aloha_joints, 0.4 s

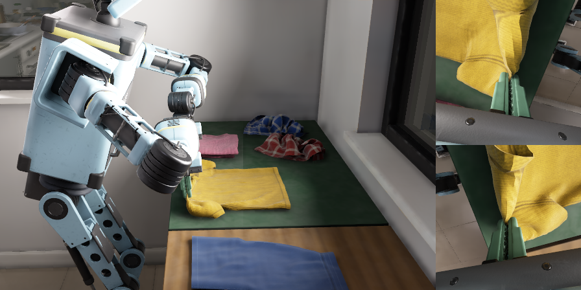R joints 78 47 -94 138 51 -89 2, 289 -170 860, 12 0 -99, 99 1 12, 3. L joints 86 30 -102 132 55 -88 16, 291 90 860, 12 1 -99, -99 -1 -12, 3. Torso joints 475. Base. Camera 333 -1433 1533, 3 92 -38, 100 -4 0
[1.508, 0.518, -1.778, 2.296, 0.960, -1.540, 0.277, 0.02, 1.358, 0.827, -1.638, 2.416, 0.890, -1.551, 0.033, 0.03, 0.475, 0.000, 0.000, 0.000]

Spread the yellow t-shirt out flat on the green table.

[1.433, 0.470, -1.902, 2.370, 0.671, -1.635, 0.432, 0.01, 1.257, 0.823, -1.749, 2.497, 0.558, -1.594, 0.143, 0.00, 0.475, 0.000, 0.000, 0.000]
